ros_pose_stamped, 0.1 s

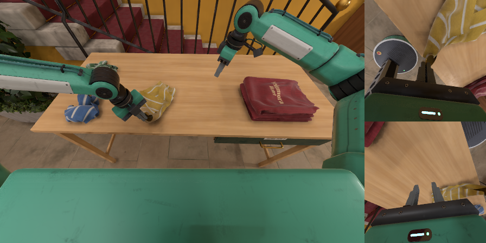R 620 -168 1033, 8 18 -98, -86 50 2, 34. L 425 171 942, 8 -26 -96, 69 -68 24, 2. Base. Head 0 57. Camera 125 0 1382, 54 0 -84, 0 -100 0
right_pose: {position: {x: 0.6196, y: -0.1683, z: 1.0335}, orientation: {x: -0.496, y: 0.863, z: 0.057, w: 0.081}}
right_gripper: {position: 0.0340}
left_pose: {position: {x: 0.4247, y: 0.1707, z: 0.9421}, orientation: {x: 0.917, y: 0.375, z: -0.012, w: 0.135}}
left_gripper: {position: 0.0022}
base: {forward: 0.0000, left: 0.0000, turn_left: 0.000}
head: {pan: 0.002, tilt: 1.001}

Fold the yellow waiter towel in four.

right_pose: {position: {x: 0.6197, y: -0.1680, z: 1.0338}, orientation: {x: -0.496, y: 0.863, z: 0.054, w: 0.078}}
left_pose: {position: {x: 0.4250, y: 0.1700, z: 0.9430}, orientation: {x: 0.917, y: 0.375, z: -0.012, w: 0.134}}
left_gripper: {position: 0.0023}
head: {pan: 0.002, tilt: 0.999}
